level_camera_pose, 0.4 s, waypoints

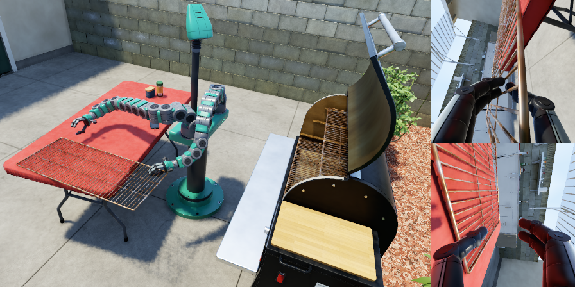R -895 1120 1721, -41 19 -89, -8 -98 -17, 52, tips 0 -36 145, 12 34 146, -12 34 146. L -319 1202 1400, -89 17 -42, 9 97 21, 2, tips 0 12 145, 12 -5 143, -12 -9 146. Camera 1974, 4 56 83, 100 -8 0
R276780680459519411492402483052t500500500i500500500m500500500 L420801600411517458509597521002t500500500i500500500m500500500

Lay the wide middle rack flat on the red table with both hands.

R278777679461512409495401489052i500499500 L421804600410518460510597522000t500466477i500518490m500514494
